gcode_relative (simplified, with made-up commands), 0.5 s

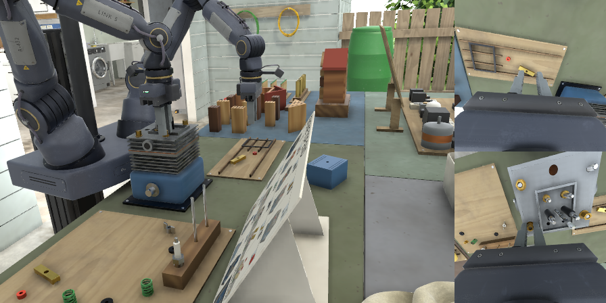R 354 -89 204, 0 0 -100, -3 100 0, 13. L 446 242 154, 0 0 -100, 22 -98 0, 26. Base. Camera 926 -806 462, -45 82 -34, 88 47 -5

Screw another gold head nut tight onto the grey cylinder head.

T1 G91 G1 X0.0 Y0.0 Z0.0 A-0.1 B0.0 C-52.9 S0.0
